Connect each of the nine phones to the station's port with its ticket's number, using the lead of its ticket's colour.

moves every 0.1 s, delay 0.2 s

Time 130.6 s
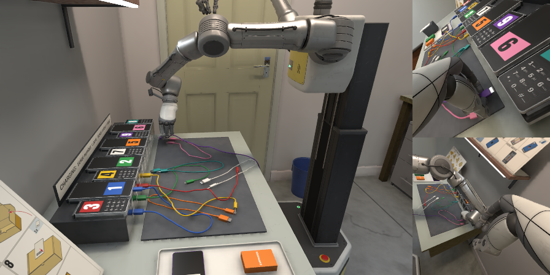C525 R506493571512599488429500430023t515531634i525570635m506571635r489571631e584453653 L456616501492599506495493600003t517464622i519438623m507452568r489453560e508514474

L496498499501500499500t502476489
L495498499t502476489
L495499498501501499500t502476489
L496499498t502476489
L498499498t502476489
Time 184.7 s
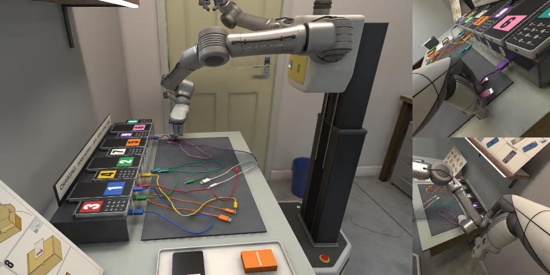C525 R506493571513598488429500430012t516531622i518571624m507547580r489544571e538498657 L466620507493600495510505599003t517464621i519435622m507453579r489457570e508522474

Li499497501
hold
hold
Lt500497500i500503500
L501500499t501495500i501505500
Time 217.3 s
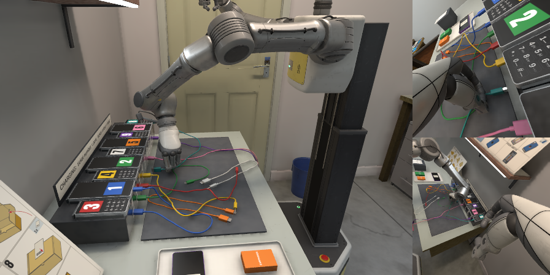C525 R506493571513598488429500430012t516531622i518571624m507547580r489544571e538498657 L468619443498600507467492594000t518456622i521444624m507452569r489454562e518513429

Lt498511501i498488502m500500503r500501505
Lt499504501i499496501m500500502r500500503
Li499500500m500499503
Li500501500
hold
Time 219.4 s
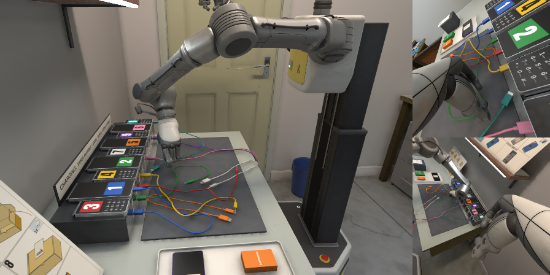C525 R506493571513598488429500430012t516531622i518571624m507547580r489544571e538498657 L468613443498600507467492594013t516470623i518429624m507453581r489457571e519508428

L492501504496486501500
L482504508492472501500
L478509511490466499500
L479512511491468499500
L488515507495479500500
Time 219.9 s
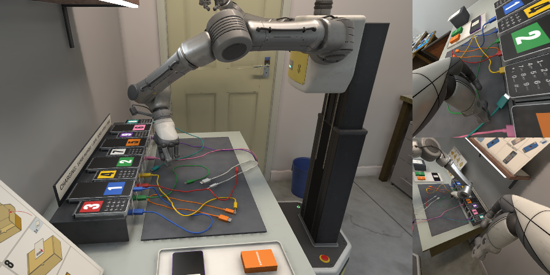C525 R507492571512598488429500430012t516531622i518571624m507547580r489544571e538498657 L464613444496600501449497586013t516470623i518429624m507453581r489457571e515513435

L497515501498491501500
L501512498
hold
Lt499506502
L501505500t499507503
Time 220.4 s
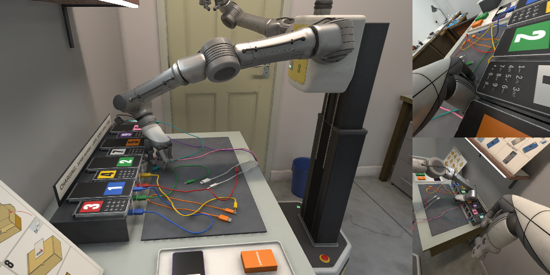C525 R507492571512598488429500430012t516531622i518571624m507547580r489544571e538498657 L458619446498600492423503564008t517465620i518429624m507453581r489457571e511529449

L501504500t498510503i500499500
L501501500t498511504
L501499500t498513504
L500499500t497514504
L499500501t497514504
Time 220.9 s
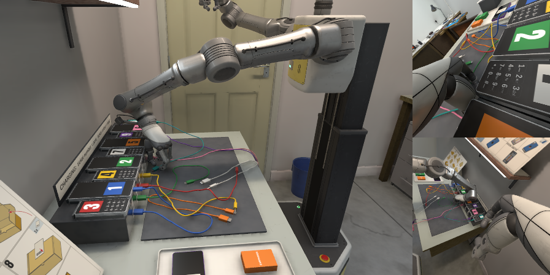C525 R506493571513598488429500430012t516531622i518571624m507547580r489544571e538498657 L458619446498600492423503564008t517465620i518428624m507453581r489457571e511529449

L499501502t497515504
L499503502
L499505502t497516503
L500506502t497517503
Lt497518503
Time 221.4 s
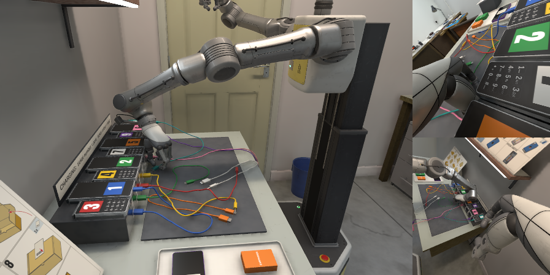C525 R507492571512598488429500430012t516531622i518571624m507547580r489544571e538498657 L458619446498600492423504564010t517467621i518428624m507453581r489457571e511529449

Lt497519504
L499506502t497520504
Lt496520504
Lt496521504
Lt498510503i500502500
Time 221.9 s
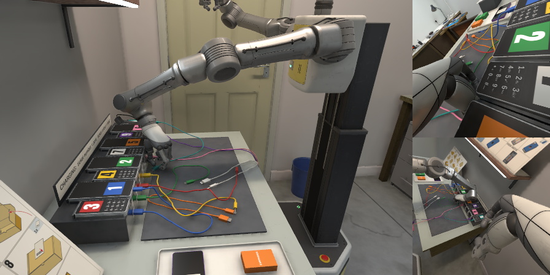C525 R507493571512598488429500430012t516531622i518571624m507547580r489544571e538498657 L458619446498600492423503564010t517467621i518428624m507453581r489457571e511529449

Lt500500502i501505500
Lt500498502
Lt500498502i500505500
Lt500499502i500505500
Lt500499502i500505500
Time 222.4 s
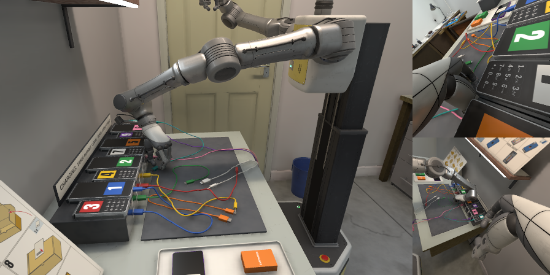C525 R507493571512598488429500430012t516531622i518571624m507547580r489544571e538498657 L458619447497600493423502564004t518463620i518432624m507453581r489457571e511529449

Lt500499502i500501499
Li500500499
Lt500500502
Lt500500502
hold
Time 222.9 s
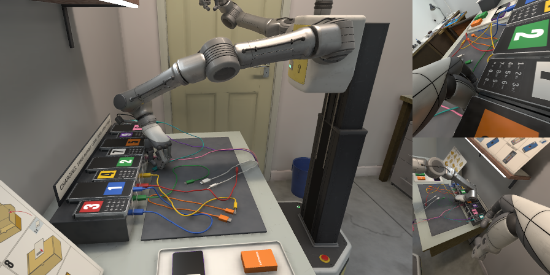C525 R507493571513598488429500430012t516531622i518571624m507547580r489544571e538498657 L457619447496600492424502564000t519457620i518434624m507453581r489457571e511529449

Lt500500502
Lt500500502
Lt500499502
hold
Li500501500
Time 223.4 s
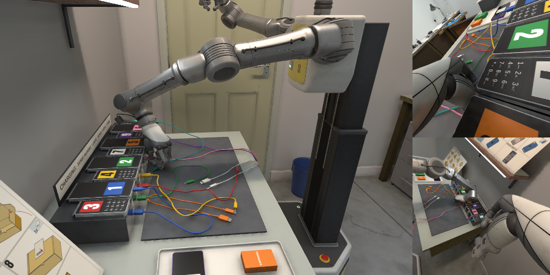C525 R507493571513598488429500430012t516531622i518571624m507547580r489544571e538498657 L457619447497600492424502564000t519456620i518433624m507453581r489457571e511529449

L502505497t500501501i501504498m500500499
Lt499500500i501506497m500500498r500500498
Lt500499500i501506498m500500497
Lm500500497r500499497
Lt499500501
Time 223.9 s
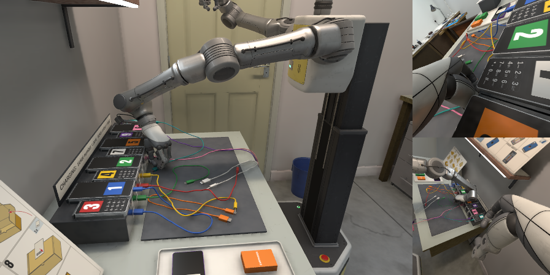C525 R506493571513598488429500430012t516531622i518571624m507547580r489544571e538498657 L457619447497600492424503564000t519454620i519434623m507453580r489457571e511529450

hold
L501503498
L501500498
L501496498
L501489498
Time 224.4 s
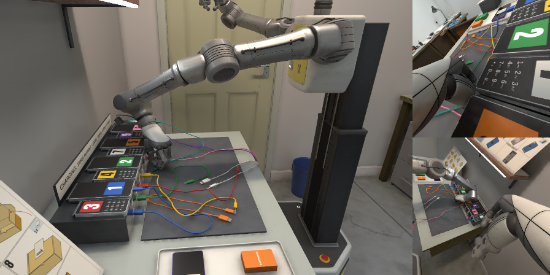C525 R506493571513598488429500430012t516531622i518571624m507547580r489544571e538498657 L458619447498600492424504564000t519453619i519436623m507453577r489456568e511530450

L501484499t500499500i501503499m500500499
L502488499t500497500i501503499r500500499
Lt500496499i500504498
Lt499501502i499500502m499500504r500501504
L501499499i500502502r500501504
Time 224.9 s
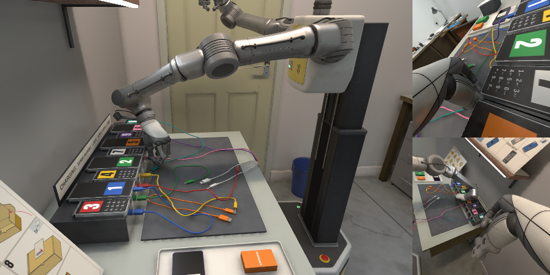C525 R506493571513598488429500430012t516531622i518571624m507547580r489544571e538498657 L457615447498600492424504565000t519453621i520439622m507453576r489456568e511526448

Li500503501
Li501505500
Lt500498499i500502499
L502498499500505500500t500500499i500500499
L501498497499511501500t499508500i499494499
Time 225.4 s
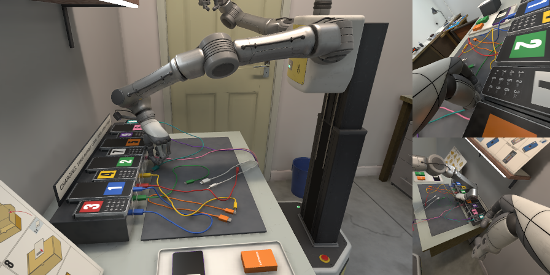C525 R506493571513598488429500430012t516531622i518571624m507547580r489544571e538498657 L457615447499600492424504565000t519454623i519440624m506453579r489457571e511526448

L501498496499515501500t497515501i498489500
L501498495499516501500t498514500i499489500
L500497495499516501500i499493500
L500498495499516501500
L499499496500516502500
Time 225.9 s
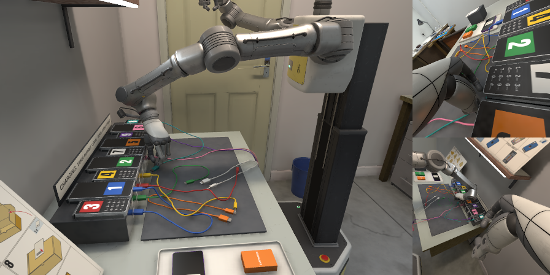C525 R506493571513598488429500430012t516531622i518571624m507547580r489544571e538498657 L457614445496600491438504578009t517467623i518431624m506453580r489457571e512520445

L498500497500516502500t500501500
L498504496499513501500
L498508497499509501500
L499507499
L500503500
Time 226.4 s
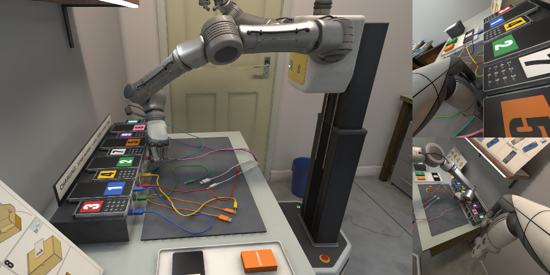C525 R506493571513598488429500430012t516531622i518571624m507547580r489544571e538498657 L455615443491599492463504593014t516470622i518428624m506453580r489457571e513515442

hold
hold
hold
L501501500500501500500
L501503500
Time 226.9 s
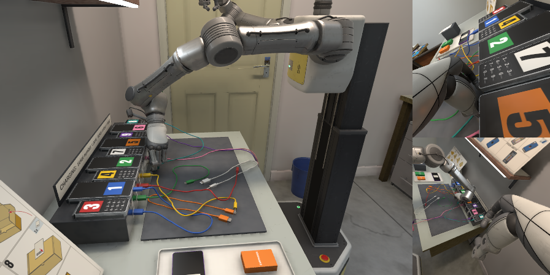C525 R506493571513598488429500430012t516531622i518571624m507547580r489544571e538498657 L455617443490599492466504594013t516470622i518428624m506453580r489457571e513516442

L501505500
L500506500
L500506500
L501505500t500503501
hold
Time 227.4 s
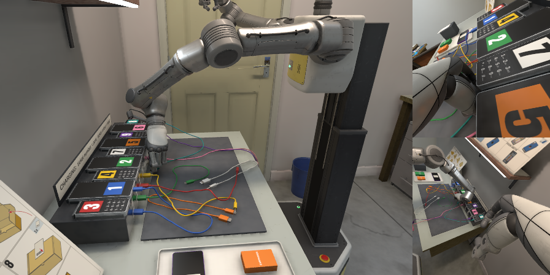C525 R506493571513598488429500430012t516531622i518571624m507547580r489544571e538498657 L455618443490599492467504594012t517468621i518428624m506453580r489457571e512517442

Lt500504501
hold
hold
L504499499500498500500t499504501
L507499497500495499500
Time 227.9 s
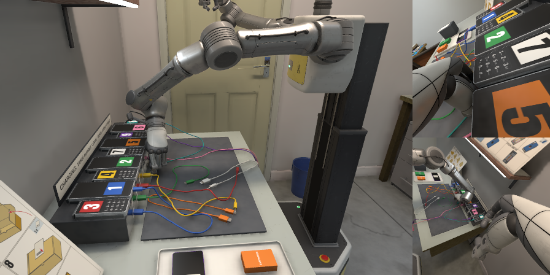C525 R506493571513598488429500430012t516531622i518571624m507547580r489544571e538498657 L455620443490599492467504594013t516469622i518428624m506453580r489457571e512518443

L509499496500494498500
L509499496500494499500
L509499496501493499500
L509499496501493499500t500499500
L509499496500494499500t501498499
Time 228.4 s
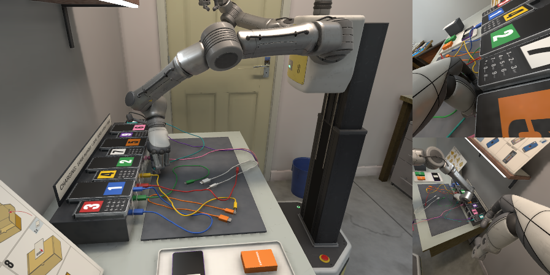C525 R506493571513598488429500430012t516531622i518571624m507547580r489544571e538498657 L457620442492599491459505591016t516473623i518428624m506453580r489457571e513519441

L509500496500494498500
L509499496501494498500
L508499496501495499500t500499500
L506499498
L503499499500498500500t500499500
